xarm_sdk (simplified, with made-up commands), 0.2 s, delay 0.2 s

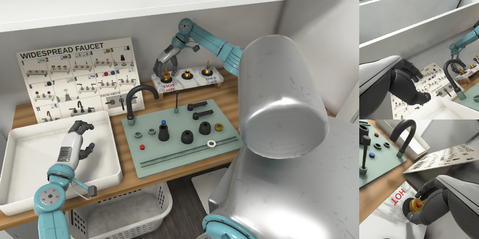R 659 -374 92, 0 0 -100, 55 84 0, 41, tips 15 19 124, 21 74 125, 4 74 126. L 588 109 148, 35 -78 -52, -37 39 -84, 40, tips 15 -19 124, 21 -75 125, 4 -74 125. Base. Camera 81 375 709, 40 -60 -69, -82 -57 2
right.set_servo_cartesian([658.9, -374.4, 92.3, 179.8, -0.1, 146.7])
right.set_gripper_position(359)
right.move_thumb(15.2, 18.5, 124.3)
right.move_index(21.4, 74.0, 125.3)
right.move_middle(4.5, 74.3, 125.6)
left.set_servo_cartesian([588.0, 108.9, 148.3, -121.4, -8.7, -150.3])
left.set_gripper_position(356)
left.move_thumb(15.0, -19.2, 124.5)
left.move_index(21.1, -74.6, 125.2)
left.move_middle(4.3, -74.3, 125.1)
base.move(0.0, 0.0, 0.0)

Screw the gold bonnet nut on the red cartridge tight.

right.set_servo_cartesian([659.2, -374.7, 92.0, 180.0, -0.1, 146.5])
right.set_gripper_position(252)
right.move_thumb(15.2, 24.6, 124.3)
right.move_index(21.4, 67.9, 125.3)
right.move_middle(4.5, 66.8, 125.6)
left.set_servo_cartesian([587.9, 108.8, 148.0, -121.4, -8.7, -150.3])
left.set_gripper_position(358)
left.move_thumb(14.5, -18.7, 124.2)
left.move_index(21.1, -74.7, 125.2)
left.move_middle(4.3, -74.7, 125.1)
base.move(-0.1, 0.0, 0.0)
